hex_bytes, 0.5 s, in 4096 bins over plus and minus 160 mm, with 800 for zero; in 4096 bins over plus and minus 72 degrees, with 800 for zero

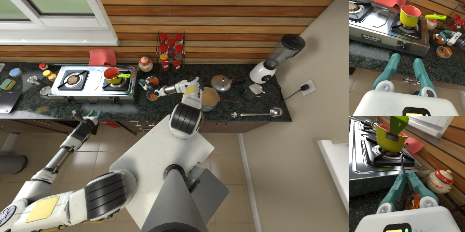R -267 770 593, -82 10 56, 40 -58 71, 1. L -492 678 287, 0 45 89, 100 0 -1, 29. Camera 913, 0 93 36, 100 0 0

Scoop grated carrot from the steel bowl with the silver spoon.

74A6A983084F7CC690FFF80080080080080080098E
